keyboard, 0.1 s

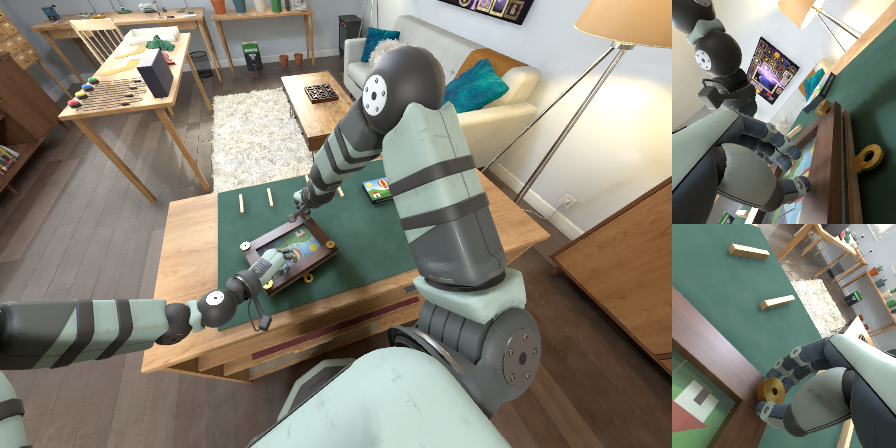R -98 542 458, 1 100 0, -55 0 84, 18, tips 13 23 104, 21 54 106, 5 53 105, -9 35 49. L -122 536 280, 30 83 47, -46 56 -69, 15, tips 12 -25 104, 20 -52 105, 5 -52 105, -8 -34 56. Base. Head -34 52. Camera 600, 0 79 61, 100 0 0

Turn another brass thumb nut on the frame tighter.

R> d3 e1 x15 L> d1 w1 e1 z4
